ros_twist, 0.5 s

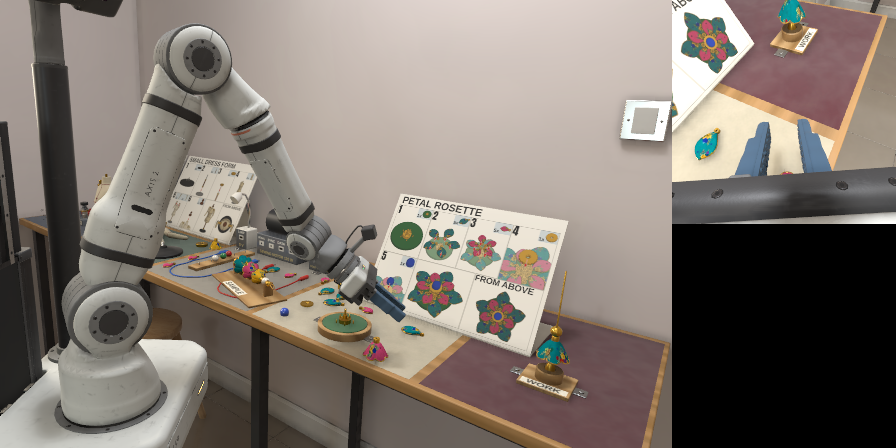R 539 166 103, 79 -12 -60, -15 -99 0, 26. Base. Camera 385 -695 475, 3 97 -23, 100 -2 5

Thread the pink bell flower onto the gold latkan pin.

twist: {linear: {x: -0.093, y: 0.023, z: -0.037}, angular: {x: 0.00, y: 0.00, z: 0.08}}
gripper: {position: 0.026}
cmd_vel: {linear: {x: 0.000, y: 0.000}, angular: {z: 0.000}}
